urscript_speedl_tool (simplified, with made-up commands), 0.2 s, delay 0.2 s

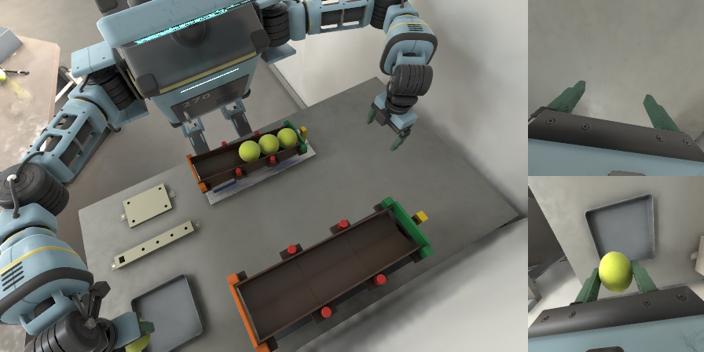R -327 655 -41, 2 100 0, 90 -1 44, 53. L 311 683 488, 0 100 1, 45 1 -89, 104. Base. Camera 794, -6 89 46, 100 7 0

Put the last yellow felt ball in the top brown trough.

right: speedl(in_tool([0.159, 0.170, -0.095, 0.00, 0.00, 0.00]), a=5)
right: rq_move(137)
left: speedl(in_tool([0.000, 0.000, 0.000, 0.00, 0.00, 0.00]), a=5)
left: rq_move(15)
set_base([0.000, 0.000, 0.00])
